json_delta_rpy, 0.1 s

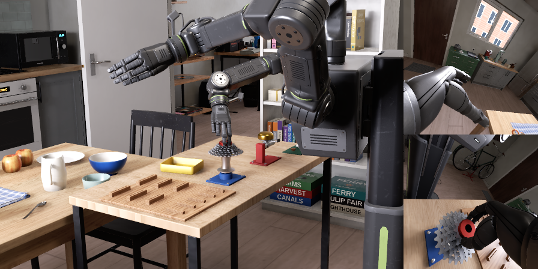R 424 -140 125, -1 1 -100, -47 88 1, 37, tips 9 15 104, 20 64 105, 6 64 105, -8 34 52, -17 33 46. L 450 407 424, 89 4 -45, 4 -100 0, 81, tips 13 10 103, 18 -89 104, 3 -89 105, -11 -90 102, -24 -88 86. Base. Camera -246 1493 567, 41 -88 -23, -91 -41 -3

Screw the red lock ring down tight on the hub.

{"right": {"rotation": {"roll": -0.2, "pitch": 0.0, "yaw": -12.3}, "grip": 0.25, "thumb": {"thumb_x": 0.7, "thumb_y": -4.5, "thumb_z": 1.9}, "index": {"index_x": 0.1, "index_y": 1.2, "index_z": 0.2}, "middle": {"middle_x": -0.9, "middle_y": 1.3, "middle_z": 1.2}, "ring": {"ring_x": 0.1, "ring_y": -0.1, "ring_z": -1.0}}}
